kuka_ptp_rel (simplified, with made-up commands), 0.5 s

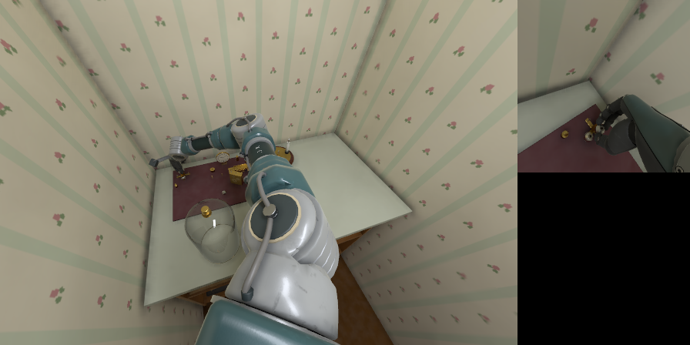R joints 61 63 -84 66 56 -38 53, 610 -500 69, 1 2 -100, 87 -49 -1, 11, tips 15 33 124, 24 60 126, 6 58 125, -10 43 56, -22 42 51. Torso joints 816. Base. Head -73 49. Camera 77 -81 695, 20 -63 -75, -95 -30 0

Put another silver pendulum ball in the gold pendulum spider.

PTP_REL {A1 -0.13, A2 -5.40, A3 0.59, A4 -6.75, A5 -1.47, A6 -0.81, A7 2.40}
GRIP(0.0)
